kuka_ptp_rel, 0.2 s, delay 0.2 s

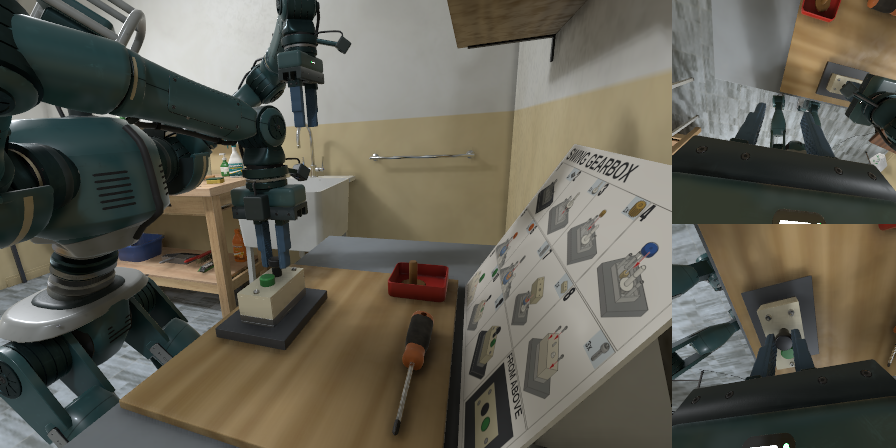R joints 117 26 -113 103 -68 76 -11, 429 -84 959, 1 -1 -100, 99 -16 1, 22. L joints 129 26 -96 80 123 -107 -132, 442 119 1180, 1 0 -100, -16 -99 0, 50. Torso joints 336. Base. Camera 641 -580 1159, -20 94 -26, 98 20 -6

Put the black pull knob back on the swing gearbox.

R: PTP_REL {A1 0.55, A2 0.23, A3 0.40, A4 0.14, A5 0.47, A6 0.57, A7 -0.04}
R: GRIP(0.0)
L: PTP_REL {A1 0.08, A2 0.02, A3 0.04, A4 0.09, A5 0.05, A6 -0.03, A7 0.09}
